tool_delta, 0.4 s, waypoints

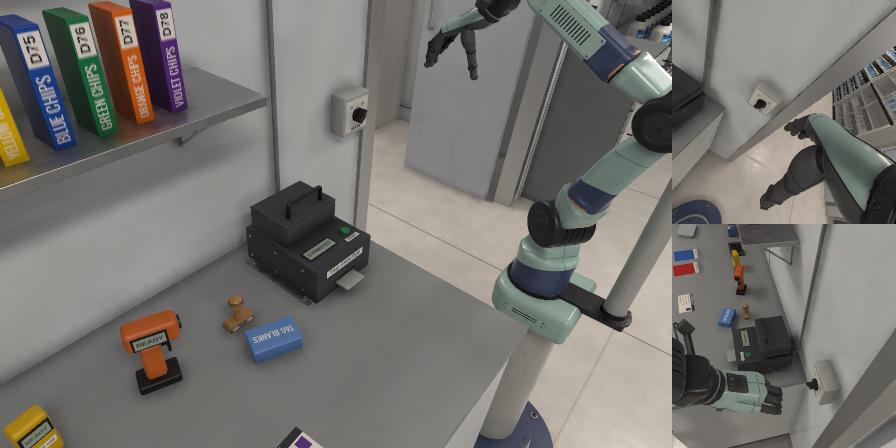R 274 348 1074, 0 100 0, -75 0 66, 96, tips 15 -12 123, 21 106 124, 4 106 125, -13 107 122, -28 104 102. Camera 754, 2 60 80, 100 -3 0

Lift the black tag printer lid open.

R514499509506500500484t500512501i500487501m500488500r500488500l500491505
